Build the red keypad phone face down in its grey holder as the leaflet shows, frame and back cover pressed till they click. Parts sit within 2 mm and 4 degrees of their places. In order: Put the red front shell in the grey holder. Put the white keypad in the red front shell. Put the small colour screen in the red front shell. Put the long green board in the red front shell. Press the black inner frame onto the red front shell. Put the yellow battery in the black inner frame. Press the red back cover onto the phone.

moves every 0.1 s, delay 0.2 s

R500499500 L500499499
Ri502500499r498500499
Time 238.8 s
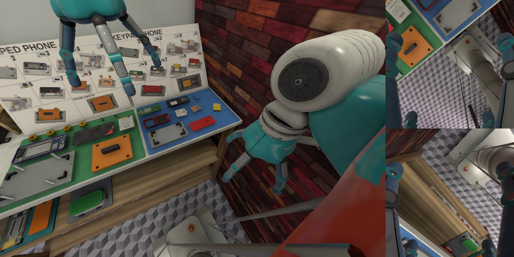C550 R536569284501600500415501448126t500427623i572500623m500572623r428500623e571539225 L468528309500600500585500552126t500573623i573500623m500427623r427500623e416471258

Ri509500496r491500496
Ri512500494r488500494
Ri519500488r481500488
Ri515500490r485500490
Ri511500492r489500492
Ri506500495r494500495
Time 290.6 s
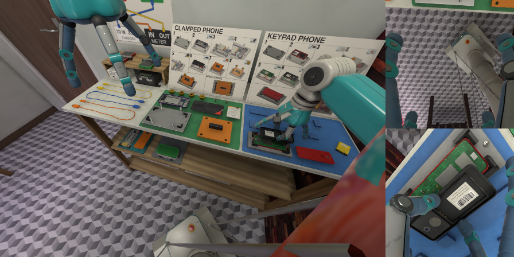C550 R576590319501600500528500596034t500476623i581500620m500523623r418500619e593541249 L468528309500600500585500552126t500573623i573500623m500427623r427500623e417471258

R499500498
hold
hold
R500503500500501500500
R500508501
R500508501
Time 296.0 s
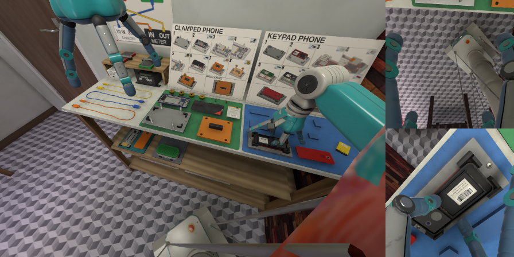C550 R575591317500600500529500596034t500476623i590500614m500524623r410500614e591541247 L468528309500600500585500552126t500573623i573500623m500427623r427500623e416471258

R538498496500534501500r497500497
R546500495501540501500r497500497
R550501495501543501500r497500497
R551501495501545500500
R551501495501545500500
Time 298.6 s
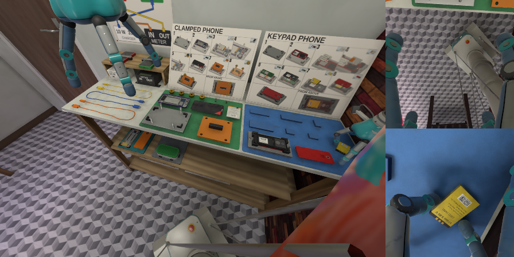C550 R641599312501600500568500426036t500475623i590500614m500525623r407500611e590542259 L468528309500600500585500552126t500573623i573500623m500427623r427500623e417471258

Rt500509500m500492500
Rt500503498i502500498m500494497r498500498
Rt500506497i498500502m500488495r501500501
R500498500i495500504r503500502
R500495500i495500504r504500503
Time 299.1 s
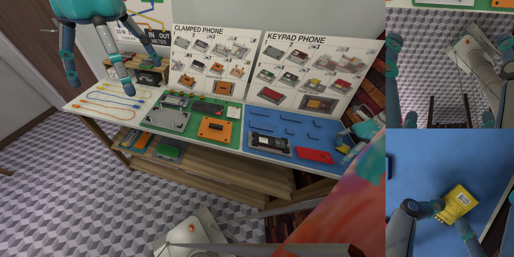C550 R641599312501600500568500426021t500483623i594500611m500518623r408500612e590542259 L468528309500600500585500552126t500573623i573500623m500427623r427500623e417471258

R500491499t500507497i496500503
R498487499500498500500i496500503r505500504
R488484501500487500500r505500503
R475484502500474500500
R462487503500465500500
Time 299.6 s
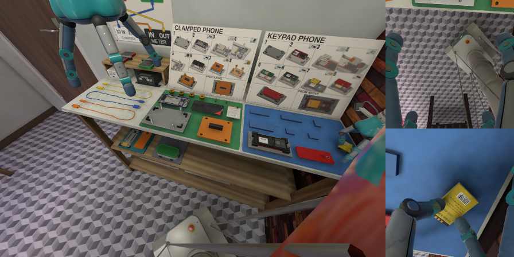C550 R638594312501600500574500432020t500484623i587500616m500517624r414500617e590542257 L468528309500600500585500552126t500573623i573500623m500427623r427500623e416471258

R454490504500459500500r503500502
R450492504500457500500r504500502
R450494504500457501500
R450496504500456501500
R450497505500456501500
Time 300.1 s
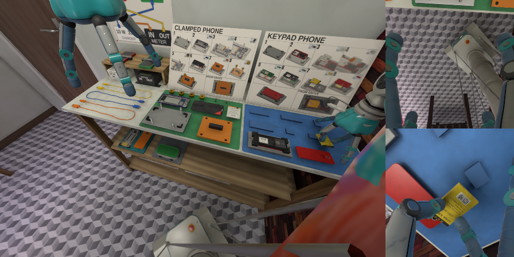C550 R614589314501600500600499502020t500484623i587500616m500517624r420500620e585543247 L468528309500600500585500552126t500573623i573500623m500427623r427500623e417471258

R450497505500457500500
R450498504500457500500e508498497
R451499504500457501500
R453500504500458501500
R459501504500464500500
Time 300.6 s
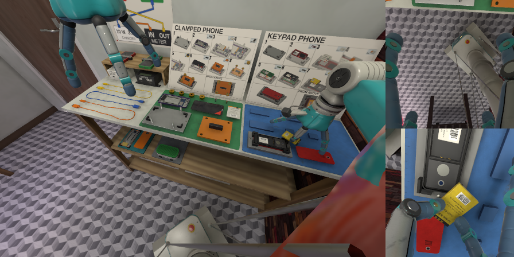C550 R586589317501600500566499575020t500484623i587500616m500517624r420500620e588542244 L468528309500600500585500552126t500573623i573500623m500427623r427500623e417471258

R468503503500472500500
R482502501500484501500
hold
hold
hold
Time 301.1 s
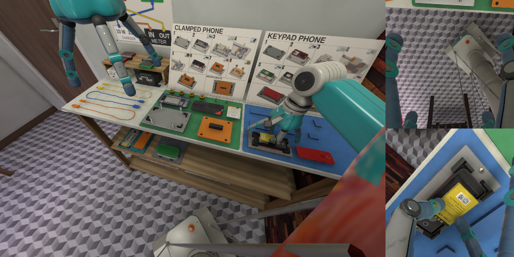C550 R572590318501600500528499596020t500484623i587500616m500517624r420500620e590542248 L468528309500600500585500552126t500573623i573500623m500427623r427500623e417471258

R500505500
R500510500499501500500
R500508500
R500505499500500500500
hold
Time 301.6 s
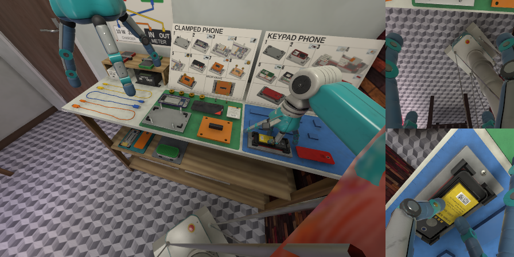C550 R572593318500600500529500596020t500484623i587500616m500517624r420500620e589542248 L468528309500600500585500552126t500573623i573500623m500427623r427500623e416471258

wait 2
Rt500505497m500492496r499500500
Rt500497499i504500497m500501498r493500496
Rt500488500i506500496m500511500r487500492
Rt500485500i506500495m500515500r486500490
Ri505500496
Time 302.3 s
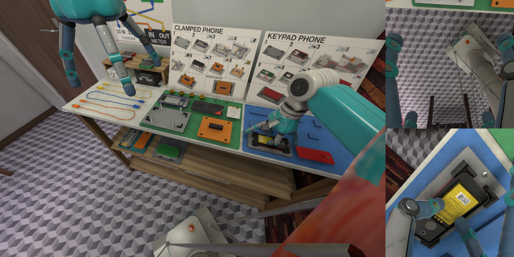C550 R572594318500600500529500596025t500480623i589500614m500519622r414500616e589542248 L468528309500600500585500552126t500573623i573500623m500427623r427500623e416471258

Rm500507500
Rr497500497
Ri503500497
R500498500i503500497
R500496500r497500497
R501493500i502500498
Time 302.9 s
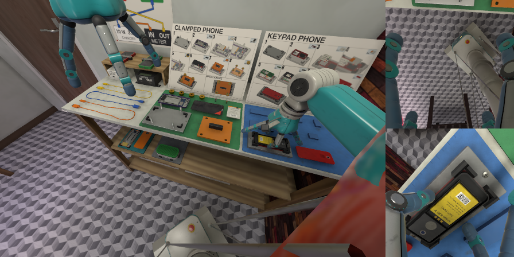C550 R572594318500600500529500596050t500468623i594500611m500531623r406500610e589542248 L468528309500600500585500552126t500573623i573500623m500427623r427500623e416471258

R501490500
R511489496
R530491489500499501500i502500498
R545494484501499502500
R552496482501499502500i502500498
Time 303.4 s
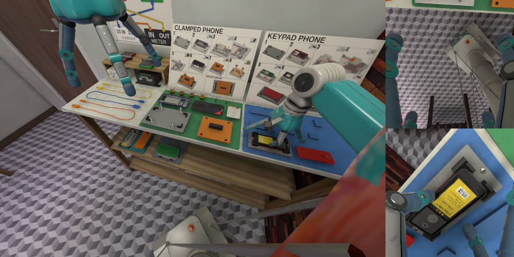C550 R575590317500600500529500596050t500468623i592500612m500532623r406500611e593541245 L468528309500600500585500552126t500573623i573500623m500427623r427500623e417471258

R553498482501499502500i504500496
R553500482501499502500
R547502484
R538505487500499501500
R525505492
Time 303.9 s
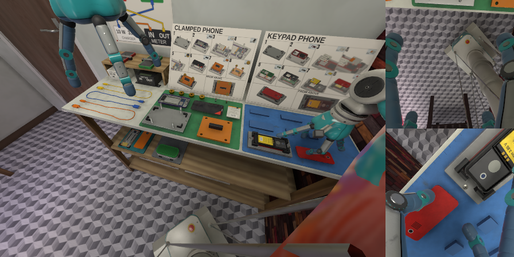C550 R603589308497600501527500596050t500468623i592500612m500532623r406500610e606533234 L468528309500600500585500552126t500573623i573500623m500427623r427500623e416471258

R511502496500500501500
hold
hold
hold
R501510499
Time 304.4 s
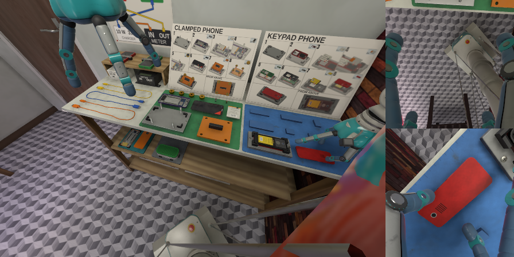C550 R612591305495600501526500597050t500468623i592500612m500532623r406500610e609531232 L468528309500600500585500552126t500573623i573500623m500427623r427500623e417471258

R501519500500499499500
R500516500
R500509500501499500500
hold
hold
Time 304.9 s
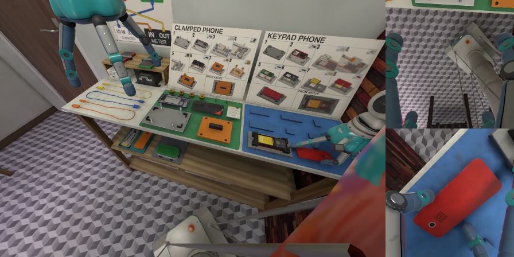C550 R612598305496600502525499597050t500468623i592500612m500532623r406500610e608532233 L468528309500600500585500552126t500573623i573500623m500427623r427500623e416471258

hold
Rt500504500m500496500r498500498
Rt500512500m500488500
hold
Rt500502499m500496499
Rt500507497i502500498m500489496r500500499
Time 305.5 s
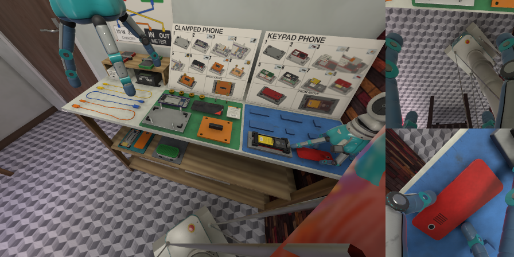C550 R612598305495600502524499597039t500474623i592500612m500527624r406500611e608532233 L468528309500600500585500552126t500573623i573500623m500427623r427500623e416471258

Ri499500501m500489496r503500502
Ri497500502r504500503
R500498499i497500502r503500502
R500496499
R500491500t500507498i495500503r499500500
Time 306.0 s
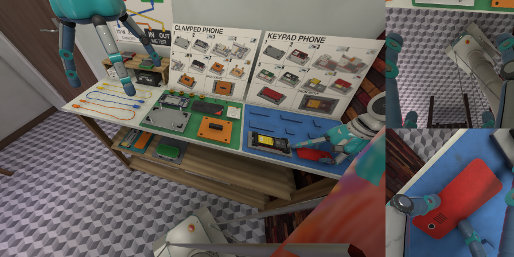C550 R612598305496600502524499597034t500476623i589500614m500524623r413500616e608532233 L468528309500600500585500552126t500573623i573500623m500427623r427500623e417471258

R498486501
R484483505500501499500i495500503
R469483510i495500503
R458486515499501499500r502500501
R453491516499502499500
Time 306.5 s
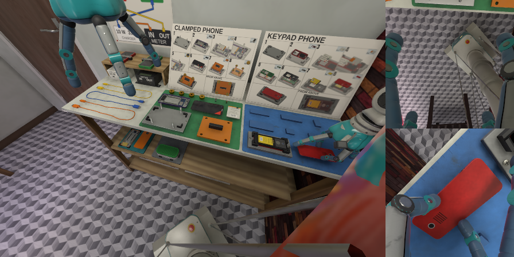C550 R607592306496600502525499597034t500476623i584500618m500524623r413500616e606533234 L468528309500600500585500552126t500573623i573500623m500427623r427500623e416471258

R452495516
R454497515500501499500i498500501r503500502
R461500513500501499500
R471503510
R484503505
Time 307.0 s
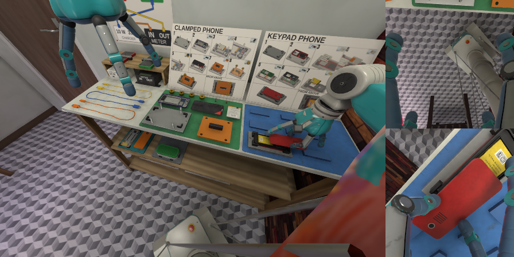C550 R582589315498600501528499596034t500476623i580500620m500524623r416500618e596540244 L468528309500600500585500552126t500573623i573500623m500427623r427500623e417471258

hold
R500499499
hold
hold
R500503499499501500500
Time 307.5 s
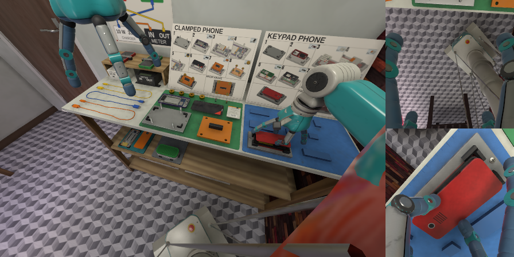C550 R577590317498600501528499596034t500476623i579500620m500524623r418500619e593541246 L468528309500600500585500552126t500573623i573500623m500427623r427500623e416471258

R500507499
R500507499
R500505499
hold
hold
